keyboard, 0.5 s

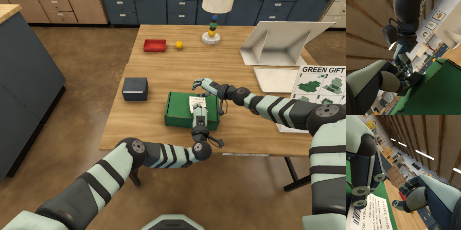R 109 534 537, -47 79 39, -62 -61 49, 26, tips 13 20 105, 18 58 105, 3 59 105, -11 59 102. L 117 560 451, 0 56 83, -2 83 -56, 0, tips 13 -33 104, 17 -43 106, 3 -45 105, -10 -41 102. Base. Head 0 53. Camera 667, 0 80 60, 100 0 0

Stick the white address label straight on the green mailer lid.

R> a5 f31 w2 L> index 0 -1 0
